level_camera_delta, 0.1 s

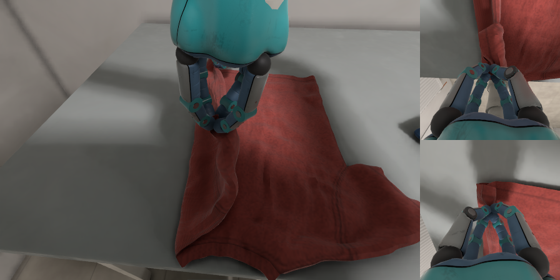R 23 204 424, -36 91 20, 56 39 -74, 0, tips 0 -6 124, 9 0 124, 0 4 122, -5 0 124. L 5 135 156, -9 100 2, 78 6 62, 1, tips 0 8 124, 8 0 125, 0 -6 125, -9 0 124. Base. Head 0 48. Camera 254, 0 74 67, 100 0 0

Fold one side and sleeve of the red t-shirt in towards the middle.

R489496501504501497500t500529477i462500464m500466467r537500461 L478488503499500497499t500470476i460500460m500539460r539500463 B500500500 E500500
